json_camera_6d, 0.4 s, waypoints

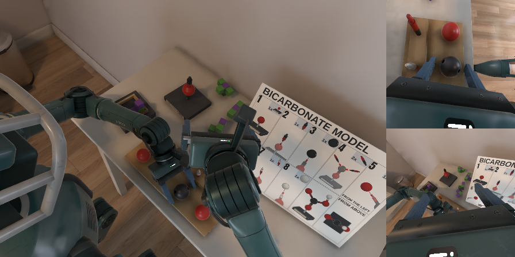R 48 -1 576, -3 -41 91, 100 7 6, 110. L -34 185 835, 31 85 42, -80 47 -36, 68. Base. Camera 839, 7 -53 -85
{"right": {"position": [0.048, -0.001, 0.576], "rotation": [0.086, -0.911, -0.403, 0.996, 0.068, 0.058], "gripper": 0.110}, "left": {"position": [-0.034, 0.185, 0.835], "rotation": [0.508, 0.226, -0.831, -0.804, 0.471, -0.363], "gripper": 0.068}, "base": [0.000, 0.000, 0.000]}

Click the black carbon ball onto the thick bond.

{"right": {"position": [0.048, -0.001, 0.576], "rotation": [0.086, -0.911, -0.403, 0.996, 0.068, 0.058], "gripper": 0.110}, "left": {"position": [-0.034, 0.189, 0.839], "rotation": [0.508, 0.226, -0.831, -0.804, 0.472, -0.363], "gripper": 0.028}, "base": [0.000, 0.000, 0.000]}
